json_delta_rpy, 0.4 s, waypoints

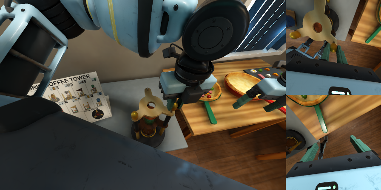R 484 -300 1042, 0 0 -100, 24 -97 0, 104. L 347 -11 1098, 0 0 -100, 50 -87 0, 21. Base. Head 20 52. Camera 161 26 1355, 58 21 -78, 34 -94 0

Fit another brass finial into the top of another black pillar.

{"right": {"position": {"x": -0.2, "y": 0.3, "z": 0.2}, "rotation": {"roll": -0.6, "pitch": 0.0, "yaw": 0.0}}, "left": {"position": {"x": 1.0, "y": -0.5, "z": -6.0}, "rotation": {"roll": -0.1, "pitch": 0.2, "yaw": -0.6}, "grip": 0.16}, "base": {"forward": 0.3, "left": -0.1, "turn_left": 0.0}, "head": {"pan": -0.4, "tilt": 0.1}}
